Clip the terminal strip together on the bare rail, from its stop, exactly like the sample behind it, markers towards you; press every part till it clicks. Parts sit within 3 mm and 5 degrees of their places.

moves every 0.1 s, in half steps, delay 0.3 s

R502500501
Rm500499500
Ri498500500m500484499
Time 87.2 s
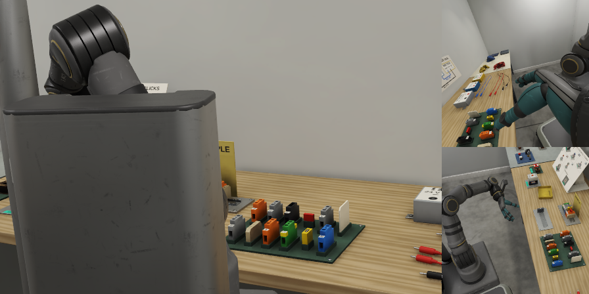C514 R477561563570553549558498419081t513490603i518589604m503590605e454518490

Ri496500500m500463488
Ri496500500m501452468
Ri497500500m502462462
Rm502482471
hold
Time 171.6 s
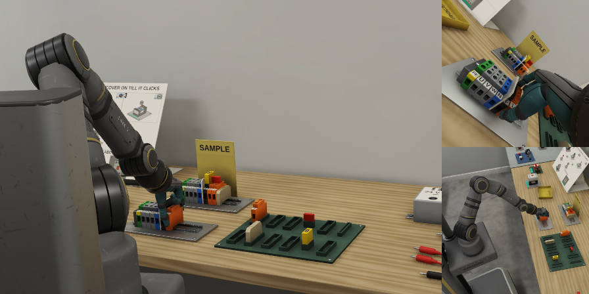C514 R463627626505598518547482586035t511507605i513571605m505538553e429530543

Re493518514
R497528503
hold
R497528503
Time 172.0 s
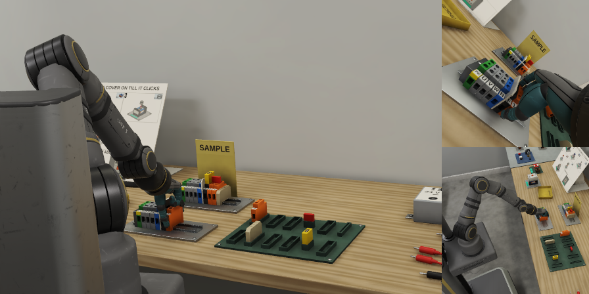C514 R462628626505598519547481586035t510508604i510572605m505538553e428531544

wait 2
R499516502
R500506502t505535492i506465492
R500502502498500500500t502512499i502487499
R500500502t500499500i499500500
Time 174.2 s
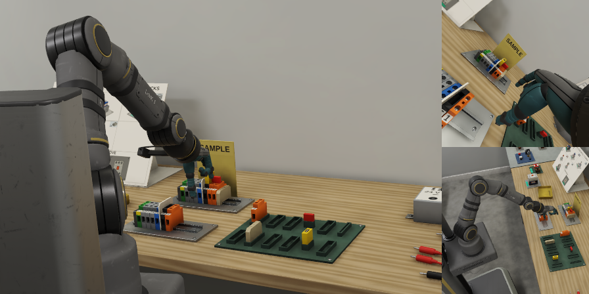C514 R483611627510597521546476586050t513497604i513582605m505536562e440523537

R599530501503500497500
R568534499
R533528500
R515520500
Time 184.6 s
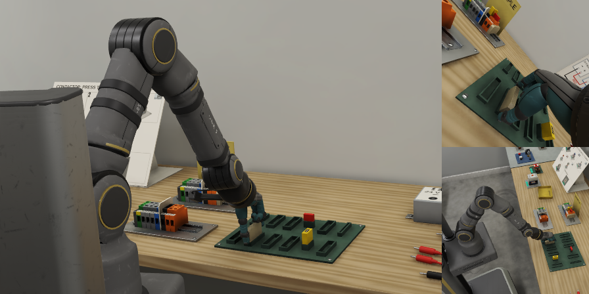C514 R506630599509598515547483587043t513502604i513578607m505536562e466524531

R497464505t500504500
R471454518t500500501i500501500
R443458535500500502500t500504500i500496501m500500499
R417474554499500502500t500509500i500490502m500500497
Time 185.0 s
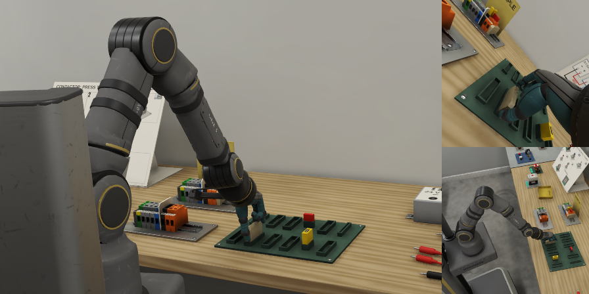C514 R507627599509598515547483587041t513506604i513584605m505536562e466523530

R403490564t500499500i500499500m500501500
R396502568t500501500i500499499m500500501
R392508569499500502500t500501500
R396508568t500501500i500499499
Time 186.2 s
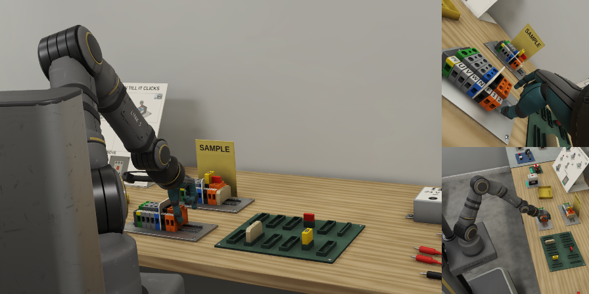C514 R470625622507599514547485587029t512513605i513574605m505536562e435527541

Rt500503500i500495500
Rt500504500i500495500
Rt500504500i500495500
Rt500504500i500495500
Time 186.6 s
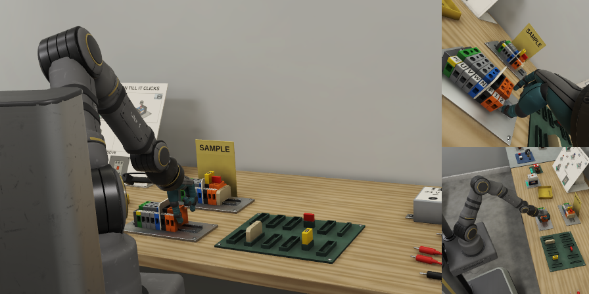C514 R470626622507599514547484587024t513516605i513568605m505536562e435527542

Rt500505500i500495500
Rt500505500i500495500
Rt500505500i500494500
Rt500505500i500494500
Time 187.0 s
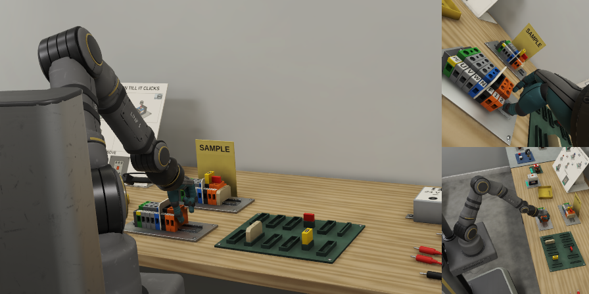C514 R470626622507599514547484587016t513520605i513562605m505536562e435527542

Rt500505500i500494500
Rt500505500i500494500
Rt500505500i500494500
Rt500506500i501494500
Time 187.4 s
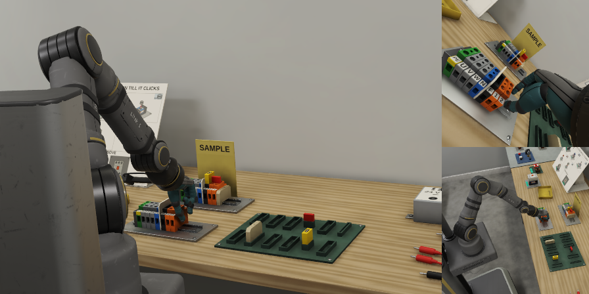C514 R470626622507599514547484587007t513526605i513556606m505536562e435527542

Rt500506500i501494500
Rt500506500i501494500
Rt500499500i500499500
R505498497t500490499i499508499
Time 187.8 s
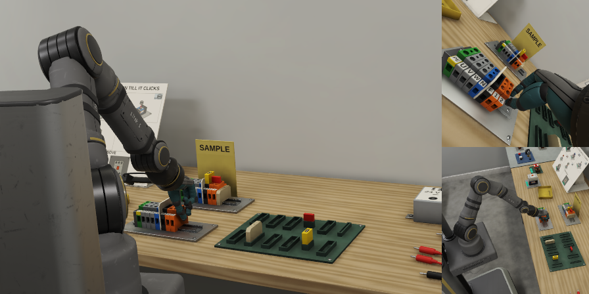C514 R470626622507599514547484587000t513531605i513550606m505536562e435527542

R511498493t500484499i499514499
R520496489t500480500i499519500
R525494485t500480500i500519500
R534492479t500480500i500519500
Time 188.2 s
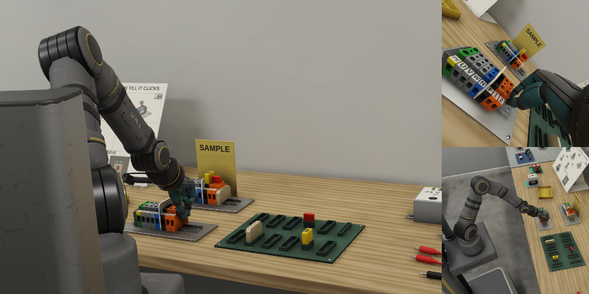C514 R471626622507599514547484587005t513527605i513552605m505536562e435527541

R539490476t500482500i500517500
R546490472i500512500
R550488469
R553488466502500500500
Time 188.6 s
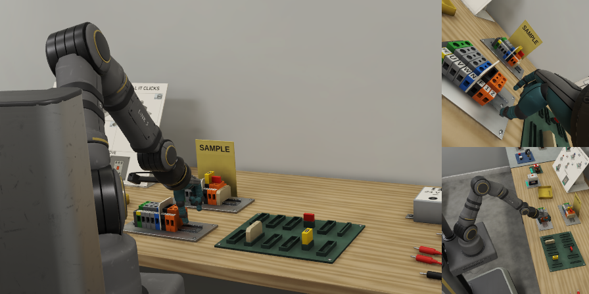C514 R475625619507599514547484587039t513504605i513575606m505536562e440525540

R555488465
R555488465501500498500
R555488465
R553488466
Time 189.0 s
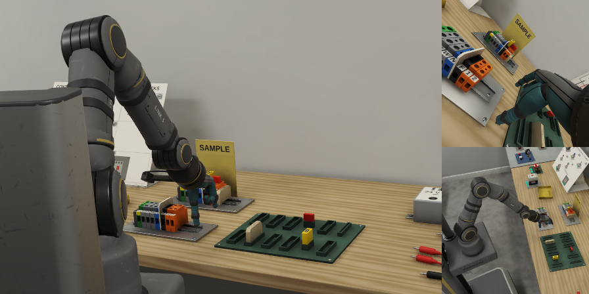C514 R483623614507599515547484587049t513497605i513582605m505536562e446523537

R553488466
R553490466
R554492468
R552494468
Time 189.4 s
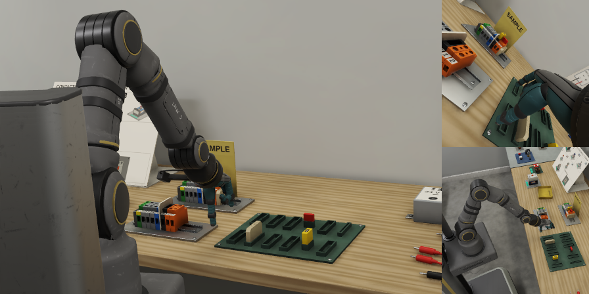C514 R492621608508599515547483587049t513497605i513582605m505536562e453521532

R548496471
R543500473
R536502478
R525506485
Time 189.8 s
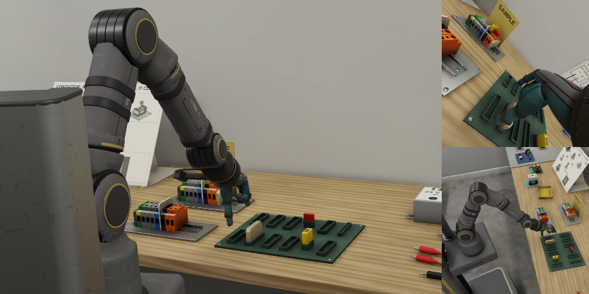C514 R500620603508599515547483587049t513497605i513582605m505536562e459520528

R516510490
R509510496
R505510497
hold
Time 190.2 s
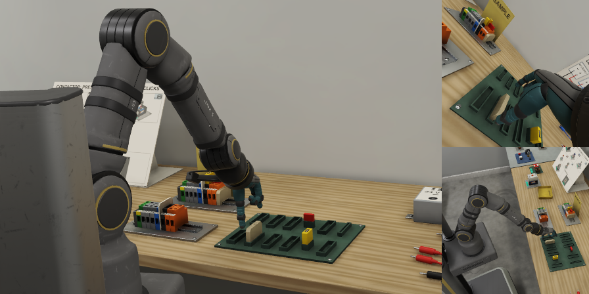C514 R506621599508599515547483587049t513497605i513582605m505536562e465520525

hold
hold
R500512502
R500526502e498512523
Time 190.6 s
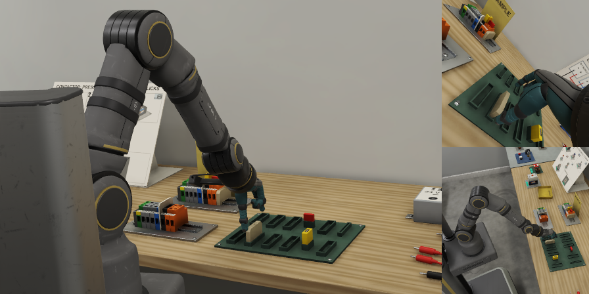C514 R507622599508599515547483587049t513497605i513582605m505536562e465520526

R500536502e500516531
R500536502501500498500t500501500i500498500e502518531
R500528500t500504500i500496500
R500520500i500496500
Ri500496500
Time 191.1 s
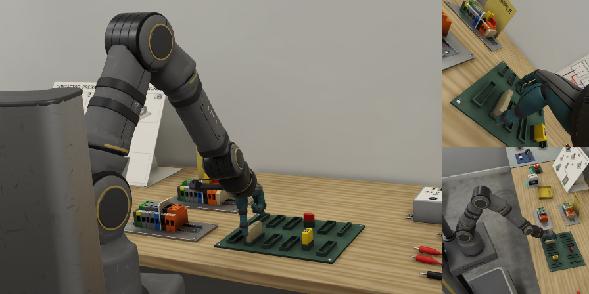C514 R507626599508599515547483587049t513497605i513582605m505536562e466523530

Rt500503500i500496500
Ri500496500
Rt500503500i500496500
Ri500496500
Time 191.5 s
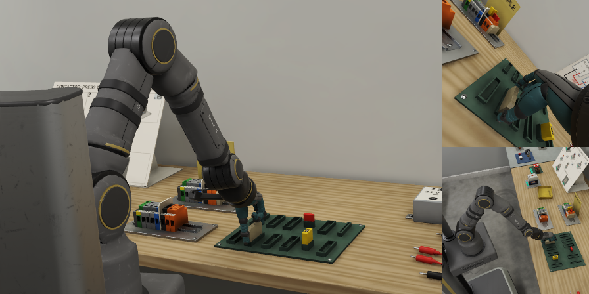C514 R507629599509598516547482587043t513501605i513577606m505536562e466524532

R500498500t500503500i500496500
R500482500i500501500
R497466503t500499500i499500500
R474454519t500505500i500493500m500500499
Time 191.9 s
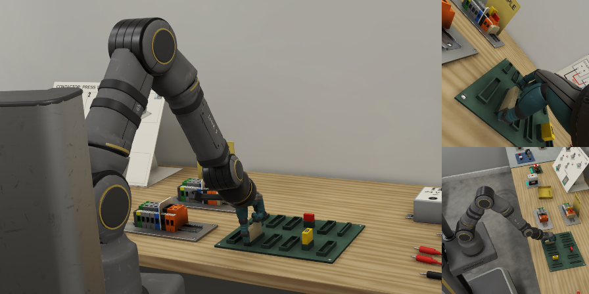C514 R507629599509598516547482587039t513503605i513573606m505536562e466524531

R445458537499500502500t500511500i501485499m500500497
R417472554t500516499i501483498
R401490565t500516499m500500497
R394502569t501518499i501484498m500500497
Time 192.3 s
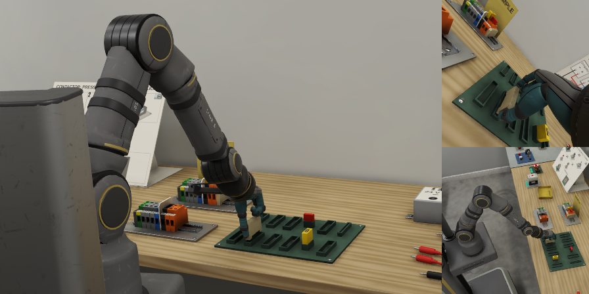C514 R505624600509598516547482587038t513504605i512572606m505536562e462521529

R392508569498500500500
R393508567m500500497
R400510563
R420512551500498502500
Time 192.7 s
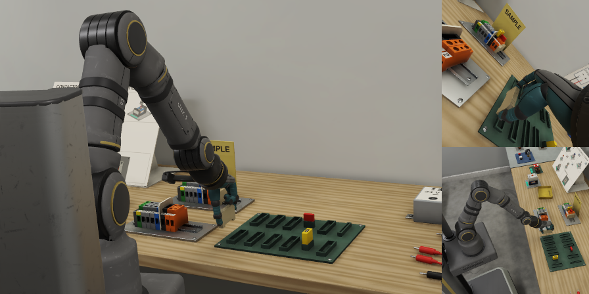C514 R491622609508599515547483587036t513504605i512570605m505537559e453521533

R443514537m500500498
R470514520
R485510508500500500500
R496506501m500501498
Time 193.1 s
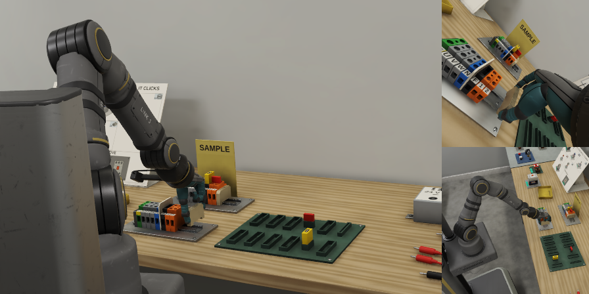C514 R473624620507599514547484587036t513504605i512570605m505537556e437526540

R500502500
hold
hold
R498504500501498506500t501522498i502480497
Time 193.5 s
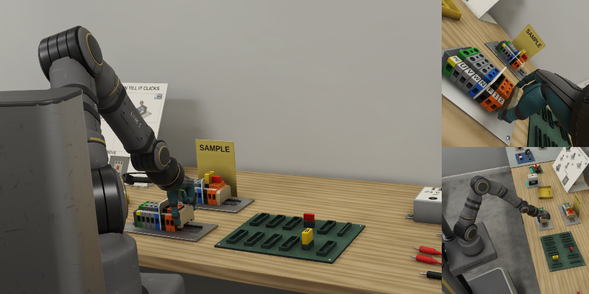C514 R470626622507599514547484587036t513504605i512570605m505537554e435527541

R497508503502496510500t502533494i504470493
R495510503502498510500t502534493i504469492
R495508505t502535493i503467492
R493506504501500504500i502467491
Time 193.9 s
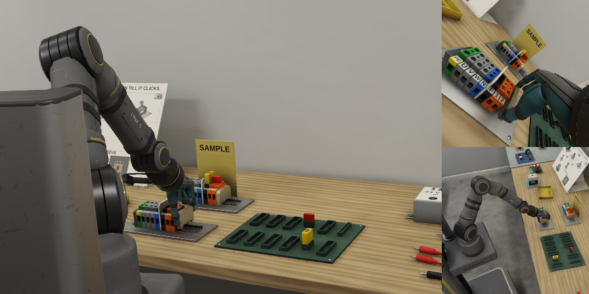C514 R469627622505599515546485587036t513505605i513570605m505538553e437527542

R495506503
R497510503
R497514503
R495518503
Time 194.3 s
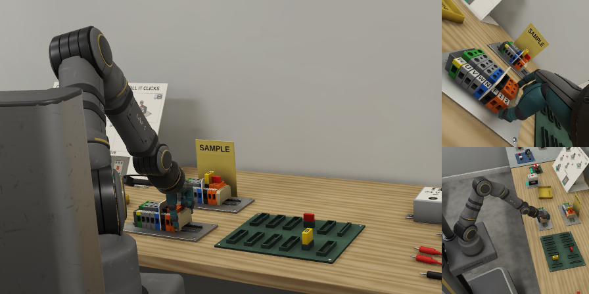C514 R468628623502599516547485587036t512506605i513570605m505538553e439527542

R495522503500498500500
hold
hold
hold
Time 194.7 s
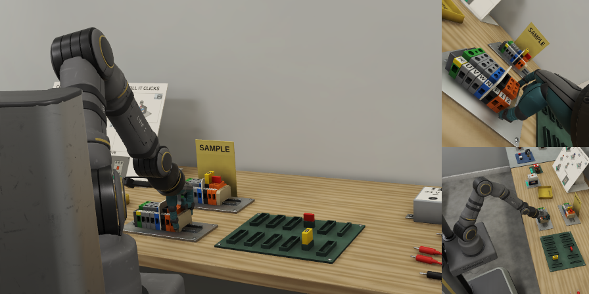C514 R468629623502599516547485587036t512505605i513570605m505538553e440528543

R496510501
R496504501t502526496i502474495
R496502501t501509500i501491500
R496500501t500499500i500501500
R498500500t500499500i501501500
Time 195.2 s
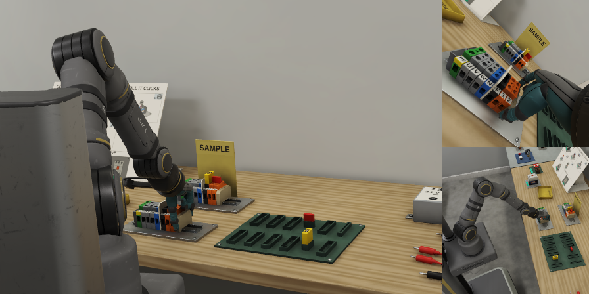C514 R468629623501599516547485587036t512506605i513570605m505538553e440528543

R498496500t501498500i501501500
R500486500t501498500i501501500
R500470500t501495500i501505500m500500501
R500450500t501492500i500511500m500499505
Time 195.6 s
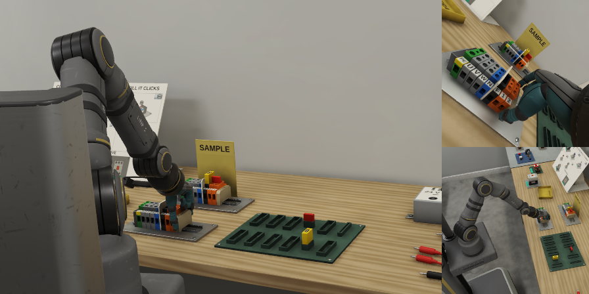C514 R468629623502599516546485587039t511503604i512573605m505538553e440528543

R500436500t501494500m500500505
R500432500i500505500m500500505
R502440500m500500505
R502460500
